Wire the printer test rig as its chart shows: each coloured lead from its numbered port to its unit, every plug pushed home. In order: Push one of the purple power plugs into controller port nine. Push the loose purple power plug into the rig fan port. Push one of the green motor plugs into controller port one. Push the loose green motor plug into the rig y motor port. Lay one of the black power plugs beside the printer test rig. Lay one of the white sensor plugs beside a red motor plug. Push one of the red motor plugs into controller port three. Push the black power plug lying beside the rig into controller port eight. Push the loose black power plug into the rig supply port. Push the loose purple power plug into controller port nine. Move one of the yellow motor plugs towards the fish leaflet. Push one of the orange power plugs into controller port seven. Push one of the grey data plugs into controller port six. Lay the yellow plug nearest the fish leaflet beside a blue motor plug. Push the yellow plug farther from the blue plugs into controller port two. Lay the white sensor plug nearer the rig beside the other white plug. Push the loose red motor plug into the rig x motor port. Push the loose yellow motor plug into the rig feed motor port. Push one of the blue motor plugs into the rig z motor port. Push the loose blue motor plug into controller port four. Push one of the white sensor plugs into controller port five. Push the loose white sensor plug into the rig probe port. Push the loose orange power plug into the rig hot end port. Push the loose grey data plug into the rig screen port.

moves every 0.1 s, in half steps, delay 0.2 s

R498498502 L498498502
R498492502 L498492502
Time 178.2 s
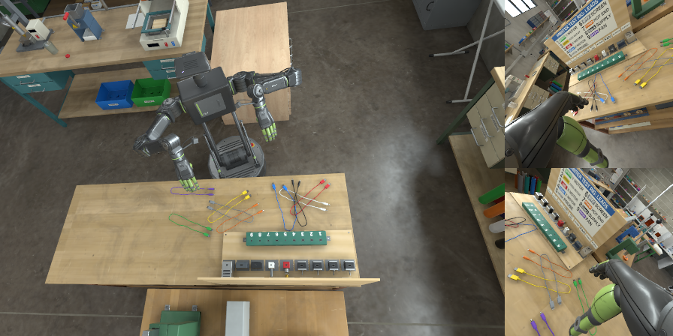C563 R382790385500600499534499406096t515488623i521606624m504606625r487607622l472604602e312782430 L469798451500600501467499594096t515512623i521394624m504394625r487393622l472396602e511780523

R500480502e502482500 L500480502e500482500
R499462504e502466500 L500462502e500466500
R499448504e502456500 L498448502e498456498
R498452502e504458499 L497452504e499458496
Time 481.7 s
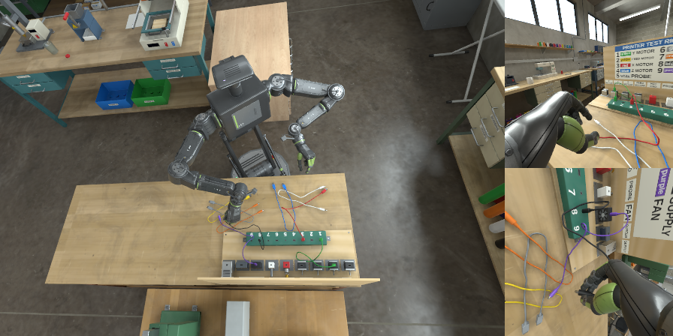C563 R412832346430571510525537410005t514536625i524556626m507557626r490542556l478541551e369763383 L523830409486573434431540560013t515473624i515433626m506457574r490460566l478461559e566793510

R503488405481478504500 L599476543503512495500
R512492402481478502500e522502492 L597474543502512492500
R512496402479478502500e526504491 L595474542502512492500
R511498406480480500500e522518490 L590476541502512492500
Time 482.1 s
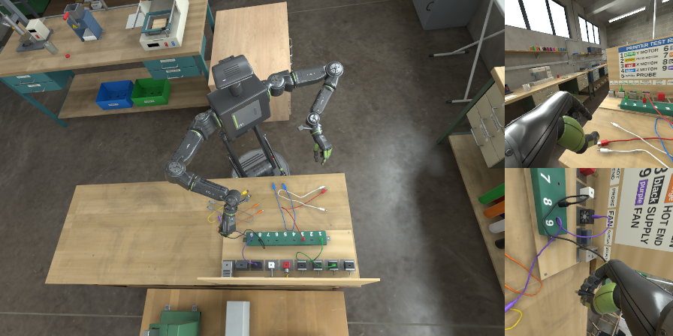C563 R411829325428569489538526411005t514536625i524556626m507557626r490542556l478541551e370763382 L544825418483576437439542567013t515473624i515433626m506457574r490460566l478461559e563783535

R508504420482482500500e514532491 L578478537501512494500
R507506428484484499500 L569478533501510494500
R506512442486486499500 L558480526501508494500
R503514458490490498500 L543486519501506496500
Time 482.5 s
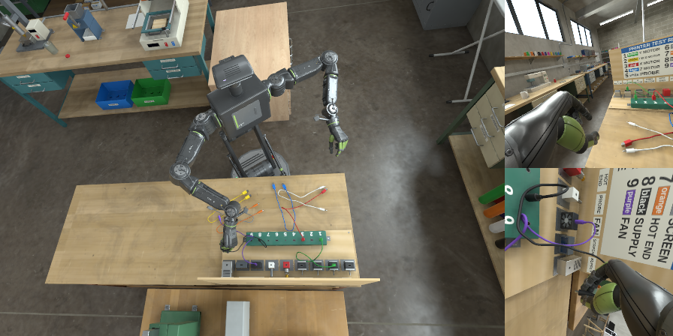C563 R413829308430566473548516414005t514536625i524556626m507557626r490542556l478541551e373766381 L560822425482577439446544572013t515473624i515433626m506457574r490460566l478461559e559780546

R500516469492492498500 L533490517501504496500
R499516473492492498500 L531490517501504496500
R499518475492492498500 L531488517501504496500
R499516473492494498500 L532490515501504496500
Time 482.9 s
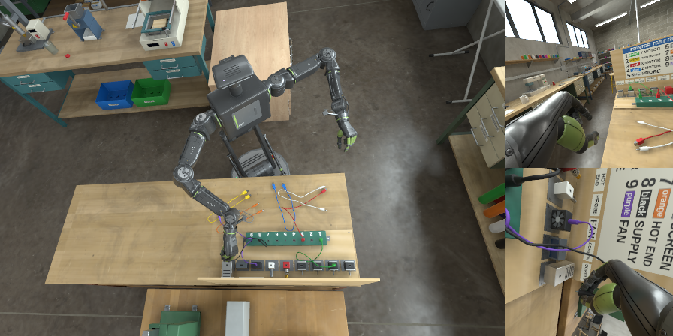C563 R413832298432564464554510417005t514536625i524556626m507557626r490542556l478541551e376770380 L570819429482578440450545574013t515473624i515433626m506457574r490460566l478461559e557779550

R498528479488490498500 L534490515501506496500
R497544487484486497500 L537488518501506496500
R495550495486488497500 L531486517499506496500
R498540500492492498500 L514492511
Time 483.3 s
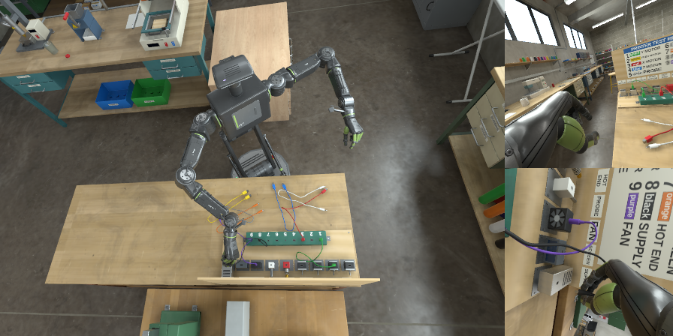C563 R413839292436561453561502421005t514536625i524556626m507557626r490542556l478541551e376776379 L579817433482579441454546576013t515473624i515433626m506457574r490460566l478461559e556778552

R498526500
R498512500
hold
hold
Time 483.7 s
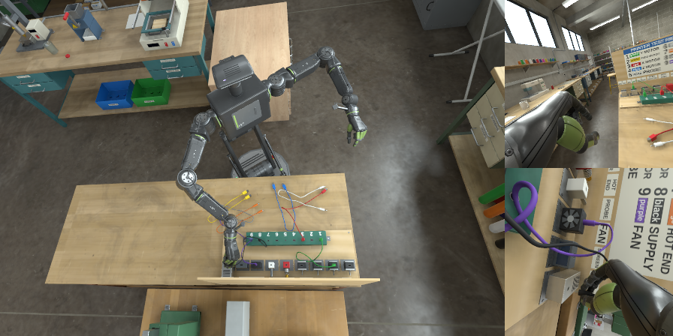C563 R413846291438560449564499423005t514536625i524556626m507557626r490542556l478541551e376780379 L581816434482579441456547577013t515473624i515433626m506457574r490460566l478461559e556778552

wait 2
R496498501
R494498499 L494496499
hold
R498498502
hold
